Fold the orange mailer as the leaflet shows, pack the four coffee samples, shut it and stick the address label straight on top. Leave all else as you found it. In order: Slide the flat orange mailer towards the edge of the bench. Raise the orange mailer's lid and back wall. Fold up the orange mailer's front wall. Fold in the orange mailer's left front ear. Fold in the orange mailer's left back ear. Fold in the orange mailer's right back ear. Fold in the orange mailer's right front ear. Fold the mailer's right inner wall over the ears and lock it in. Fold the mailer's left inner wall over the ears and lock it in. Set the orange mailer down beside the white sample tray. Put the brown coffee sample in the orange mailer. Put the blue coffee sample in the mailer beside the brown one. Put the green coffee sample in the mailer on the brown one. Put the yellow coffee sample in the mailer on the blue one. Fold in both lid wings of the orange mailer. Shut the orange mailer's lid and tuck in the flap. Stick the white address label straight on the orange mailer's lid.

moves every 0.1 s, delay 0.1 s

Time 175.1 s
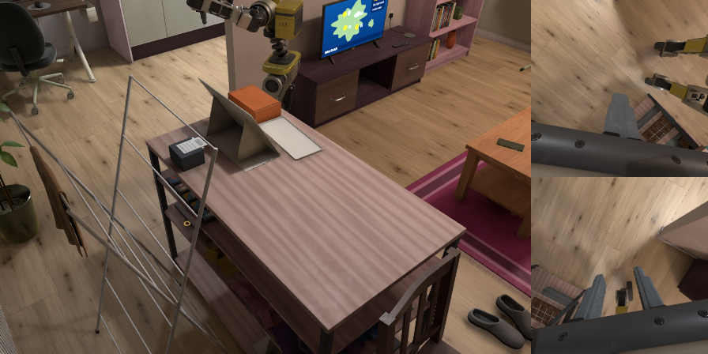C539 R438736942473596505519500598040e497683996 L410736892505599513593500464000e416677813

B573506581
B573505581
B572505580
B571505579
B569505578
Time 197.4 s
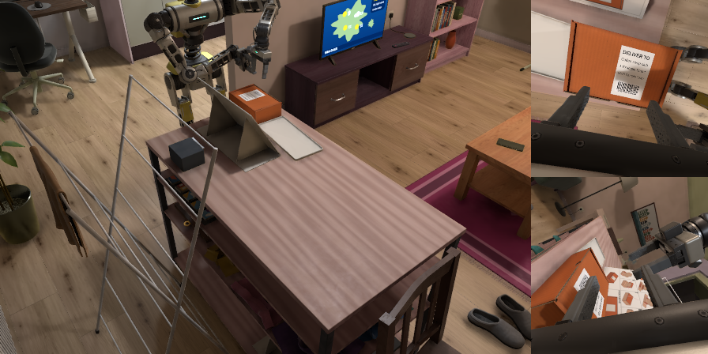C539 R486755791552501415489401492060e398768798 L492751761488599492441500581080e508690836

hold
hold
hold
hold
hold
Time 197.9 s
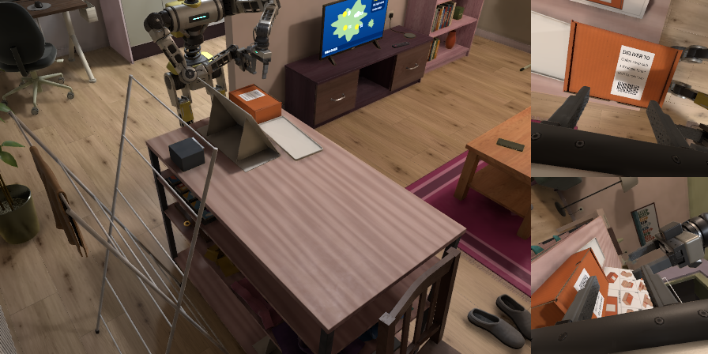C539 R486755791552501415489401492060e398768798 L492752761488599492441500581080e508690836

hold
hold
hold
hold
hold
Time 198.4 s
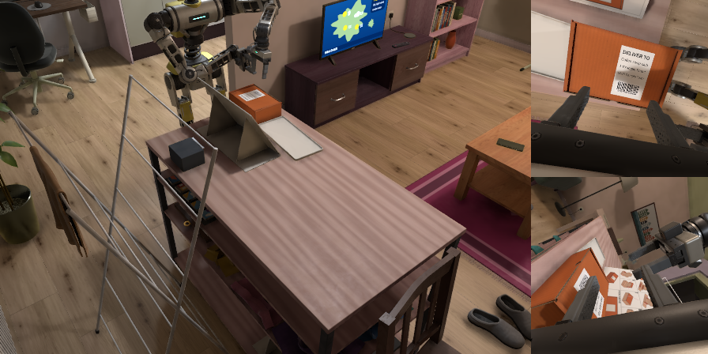C539 R486755791552501415489401492060e398768798 L492752761488599492441500581080e508690836

done
